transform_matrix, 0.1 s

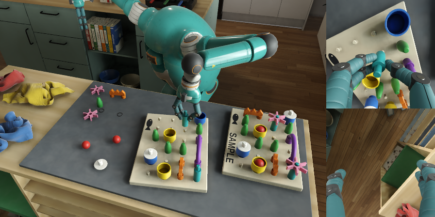R 363 -377 1057, 0 1 -100, 32 95 1, 126, tips 0 -75 146, 12 74 147, -12 74 147. L 316 471 960, 2 -5 -100, -36 93 -5, 13, tips 0 15 144, 12 -15 146, -12 -16 146. Base. Camera 820 1061 1661, -43 -63 -65, -82 57 -2
right matrix: -0.948 0.319 0.002 0.363 0.319 0.948 0.008 -0.377 0.001 0.008 -1.000 1.057; gripper: 0.126; thumb: 0.000 -0.075 0.146; index: 0.012 0.074 0.147; middle: -0.012 0.074 0.147
left matrix: -0.931 -0.364 0.023 0.316 -0.365 0.930 -0.046 0.471 -0.005 -0.051 -0.999 0.960; gripper: 0.013; thumb: 0.000 0.015 0.144; index: 0.012 -0.015 0.146; middle: -0.012 -0.016 0.146
base: 0.000 0.000 0.000

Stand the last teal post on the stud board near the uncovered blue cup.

right matrix: -0.948 0.319 0.001 0.364 0.319 0.948 0.008 -0.377 0.001 0.008 -1.000 1.057
left matrix: -0.931 -0.365 0.022 0.315 -0.366 0.930 -0.042 0.473 -0.005 -0.047 -0.999 0.952; gripper: 0.000; thumb: 0.000 -0.011 0.131; index: 0.012 0.006 0.137; middle: -0.012 0.007 0.136
